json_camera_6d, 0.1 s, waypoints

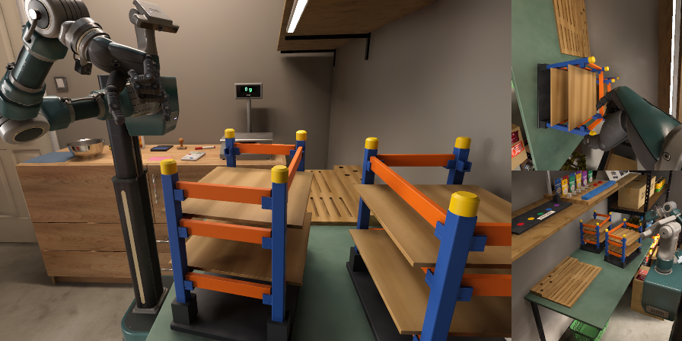R -196 -96 490, 28 93 -26, 89 -15 43, 40, tips 15 9 125, 15 84 126, 6 44 74, -10 40 66, -21 39 59. Base. Camera 400, -2 -95 -31
{"arm": {"position": [-0.196, -0.096, 0.490], "rotation": [-0.365, 0.347, 0.864, 0.889, -0.146, 0.434], "gripper": 0.040, "thumb": [0.015, 0.009, 0.125], "index": [0.015, 0.084, 0.126], "middle": [0.006, 0.044, 0.074], "ring": [-0.010, 0.040, 0.066], "little": [-0.021, 0.039, 0.059]}, "base": [0.000, 0.000, 0.000]}

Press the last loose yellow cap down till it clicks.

{"done": true}
